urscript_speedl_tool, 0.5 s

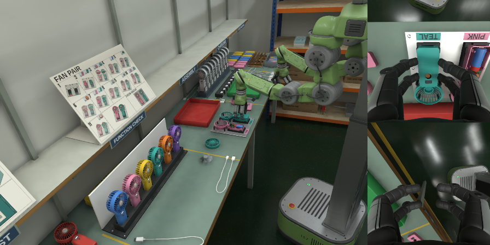R 602 833 1755, 8 99 7, 60 0 -80, 28, tips 18 -22 130, 18 22 130, -18 22 131, -18 -21 130. L 265 861 1459, -1 100 2, -46 1 -89, 36, tips 18 25 146, 18 -28 146, -18 -26 146, -18 26 146. Base. Camera 913, -5 51 86, 99 10 0

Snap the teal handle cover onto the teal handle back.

speedl(in_tool([-0.001, -0.001, 0.000, 0.00, 0.00, 0.00]), a=5) # right
rq_move(199) # right
set_thumb([0.000, 0.000, 0.000]) # right
set_index([0.000, 0.000, 0.000]) # right
set_middle([0.000, 0.000, 0.000]) # right
set_ring([0.000, 0.000, 0.000]) # right
speedl(in_tool([0.003, -0.001, 0.003, 0.00, 0.00, 0.00]), a=5) # left
rq_move(211) # left
set_thumb([0.000, 0.000, 0.000]) # left
set_index([0.000, 0.000, 0.000]) # left
set_middle([0.000, 0.000, 0.000]) # left
set_ring([0.000, 0.000, 0.000]) # left
set_base([0.000, 0.000, 0.000])
